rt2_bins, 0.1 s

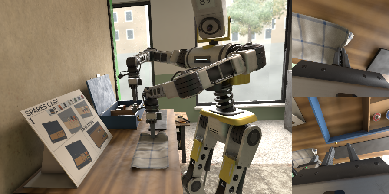R 354 -296 170, 0 0 -100, -50 -87 0, 40. L 360 -67 24, 3 4 -100, -50 -86 -5, 3. Base. Camera 750 790 403, -38 -90 -19, -91 40 -6

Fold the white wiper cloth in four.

0 128 128 128 128 128 128 163 131 132 142 124 131 128 255 128 128 128
